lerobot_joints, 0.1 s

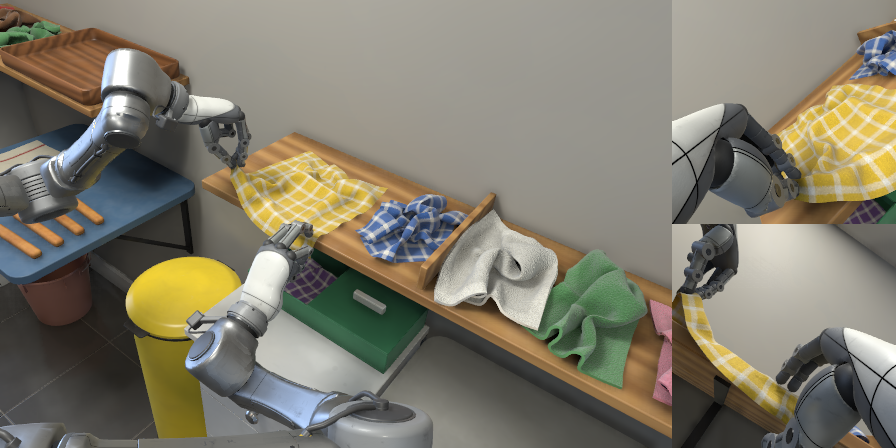R joints 69 51 -104 112 -51 -87 127, 655 -90 1057, 94 19 -29, 29 6 96, 54, tips 13 16 134, 25 86 135, 7 86 135, -11 43 71. L joints 56 30 -27 118 30 -102 47, 679 105 1143, 23 -8 -97, -95 17 -24, 0, tips 18 -44 133, 26 -56 135, 7 -54 134, -11 -46 61. Torso joints 724. Base. Camera 162 -572 1637, 62 51 -60, 67 -74 7
{"right_j1.pos": 69.1, "right_j2.pos": 50.6, "right_j3.pos": -104.3, "right_j4.pos": 112.2, "right_j5.pos": -51.5, "right_j6.pos": -87.4, "right_j7.pos": 126.9, "right_grip.pos": 52, "right_thumb_x.pos": 12.9, "right_thumb_y.pos": 15.9, "right_thumb_z.pos": 133.8, "right_index_x.pos": 25.4, "right_index_y.pos": 86.0, "right_index_z.pos": 135.4, "right_middle_x.pos": 7.2, "right_middle_y.pos": 86.3, "right_middle_z.pos": 135.1, "right_ring_x.pos": -10.6, "right_ring_y.pos": 43.1, "right_ring_z.pos": 71.0, "left_j1.pos": 56.0, "left_j2.pos": 29.6, "left_j3.pos": -27.2, "left_j4.pos": 118.5, "left_j5.pos": 30.1, "left_j6.pos": -101.9, "left_j7.pos": 47.1, "left_grip.pos": 0, "left_thumb_x.pos": 17.5, "left_thumb_y.pos": -43.9, "left_thumb_z.pos": 133.4, "left_index_x.pos": 25.8, "left_index_y.pos": -56.2, "left_index_z.pos": 135.3, "left_middle_x.pos": 6.8, "left_middle_y.pos": -54.5, "left_middle_z.pos": 134.0, "left_ring_x.pos": -10.7, "left_ring_y.pos": -46.1, "left_ring_z.pos": 60.5, "t1.pos": 724.0, "forward.pos": 0.0, "left.pos": 0.0, "turn_left.pos": 0.0}

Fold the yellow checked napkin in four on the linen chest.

{"right_j1.pos": 68.2, "right_j2.pos": 49.7, "right_j3.pos": -104.1, "right_j4.pos": 109.7, "right_j5.pos": -55.3, "right_j6.pos": -89.0, "right_j7.pos": 128.2, "right_grip.pos": 44, "right_thumb_x.pos": 13.9, "right_thumb_y.pos": 19.9, "right_thumb_z.pos": 133.8, "right_index_x.pos": 25.4, "right_index_y.pos": 81.0, "right_index_z.pos": 135.4, "right_middle_x.pos": 7.2, "right_middle_y.pos": 81.3, "right_middle_z.pos": 135.1, "right_ring_x.pos": -10.6, "right_ring_y.pos": 43.1, "right_ring_z.pos": 71.1, "left_j1.pos": 56.0, "left_j2.pos": 29.6, "left_j3.pos": -27.2, "left_j4.pos": 118.5, "left_j5.pos": 30.1, "left_j6.pos": -101.9, "left_j7.pos": 47.1, "left_grip.pos": 0, "left_thumb_x.pos": 19.6, "left_thumb_y.pos": -62.3, "left_thumb_z.pos": 125.8, "left_index_x.pos": 22.9, "left_index_y.pos": -45.4, "left_index_z.pos": 130.6, "left_middle_x.pos": 6.1, "left_middle_y.pos": -47.7, "left_middle_z.pos": 130.7, "left_ring_x.pos": -10.7, "left_ring_y.pos": -46.1, "left_ring_z.pos": 60.4, "t1.pos": 724.0, "forward.pos": 0.0, "left.pos": 0.0, "turn_left.pos": 0.0}
